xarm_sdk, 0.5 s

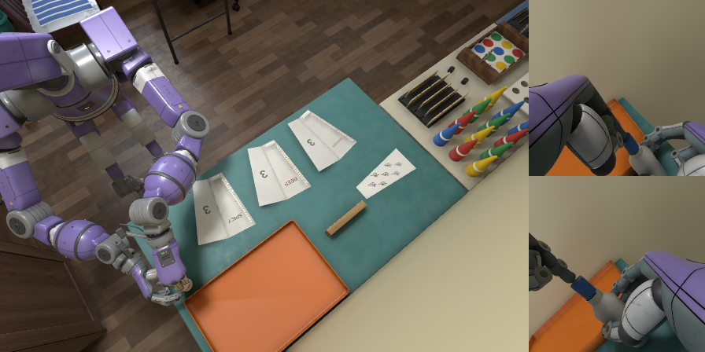R 717 -45 62, 55 80 -25, 82 -57 -3, 30, tips 15 23 124, 24 68 125, 6 69 125, -10 43 56. L 718 -36 140, 27 -13 -95, -94 18 -29, 0, tips 21 -44 80, 17 -48 125, 7 -44 74, -10 -40 66. Base. Camera 882 134 1021, -29 22 -93, 59 81 1
right.set_servo_cartesian([716.9, -44.8, 61.5, -174.1, -75.6, 49.5])
right.set_gripper_position(269)
right.move_thumb(15.0, 23.3, 124.2)
right.move_index(23.9, 68.5, 125.2)
right.move_middle(6.5, 69.0, 124.5)
right.move_ring(-9.9, 42.8, 55.6)
left.set_servo_cartesian([718.1, -35.6, 139.8, -162.9, -4.4, -102.3])
left.set_gripper_position(0)
left.move_thumb(21.4, -43.9, 80.3)
left.move_index(17.2, -47.8, 124.5)
left.move_middle(6.6, -43.5, 74.2)
left.move_ring(-9.8, -39.9, 66.1)
base.move(0.0, 0.0, 0.0)

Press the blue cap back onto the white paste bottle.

right.set_servo_cartesian([716.8, -44.8, 61.7, -174.1, -75.6, 49.5])
right.set_gripper_position(136)
right.move_thumb(19.2, 57.5, 111.2)
right.move_index(21.4, 50.5, 119.4)
right.move_middle(6.1, 54.4, 118.6)
left.set_servo_cartesian([717.5, -35.4, 125.3, -162.9, -4.4, -102.3])
left.move_thumb(21.7, -44.4, 80.7)
left.move_index(17.1, -48.2, 124.9)
left.move_middle(6.6, -43.5, 74.1)
left.move_ring(-9.9, -40.0, 66.3)
base.move(0.0, 0.2, 0.0)
